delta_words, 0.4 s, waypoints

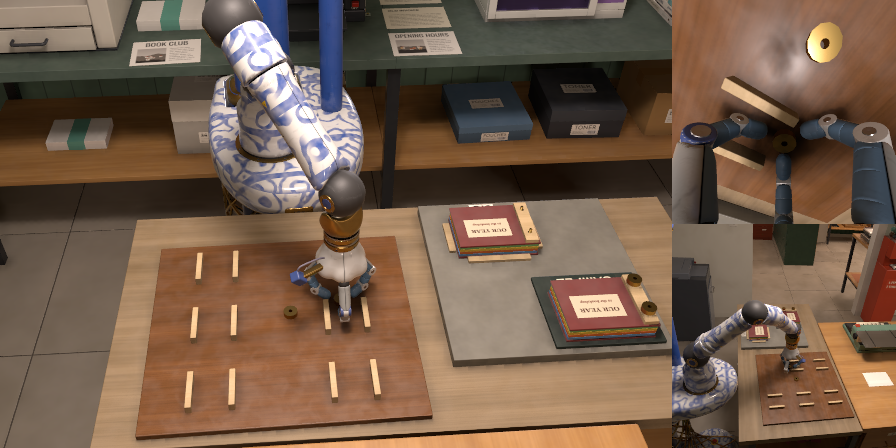R 7 981 903, 0 100 0, -12 0 99, 40, tips 0 -28 133, 24 14 133, -24 14 132. Base. Camera 995, 0 66 75, 100 0 0

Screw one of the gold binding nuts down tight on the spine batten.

R right 0 cw 1 close 12t500505500i494496500m505498500 B500500500
